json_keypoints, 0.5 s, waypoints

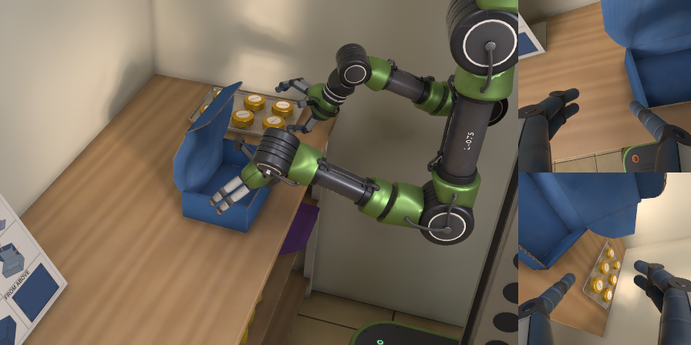R 489 -147 191, 81 -31 -50, 37 -38 85, 83, tips 0 -50 146, 12 49 147, -12 49 147. L 514 207 157, 60 -1 -80, -27 -95 -19, 71, tips 0 44 145, 12 -44 147, -12 -44 146. Base. Camera 118 1341 1094, 23 -78 -59, -95 -31 4
{"right": {"points": [391.9, -110.5, 251.0, 470.3, -127.6, 148.1, 508.4, -167.0, 234.8], "thumb": [0.0, -50.4, 146.0], "index": [11.5, 49.4, 146.8], "middle": [-11.5, 49.3, 146.9]}, "left": {"points": [442.7, 208.4, 253.2, 502.1, 164.0, 148.5, 526.5, 249.7, 165.3], "thumb": [0.0, 44.0, 145.5], "index": [11.5, -43.7, 146.7], "middle": [-11.5, -43.8, 146.4]}, "base": [0.0, 0.0, 0.000]}

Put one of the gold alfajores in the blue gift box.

{"right": {"points": [444.1, -169.9, 247.1, 495.1, -160.8, 127.2, 520.6, -248.0, 175.7], "thumb": [0.0, -50.6, 146.1], "index": [11.5, 49.3, 146.4], "middle": [-11.5, 49.3, 146.6]}, "left": {"points": [440.4, 214.4, 254.6, 500.4, 170.1, 150.0, 526.6, 255.7, 168.9], "thumb": [0.0, 44.7, 145.2], "index": [11.5, -44.1, 146.7], "middle": [-11.5, -44.5, 146.3]}, "base": [0.3, -0.1, 0.000]}
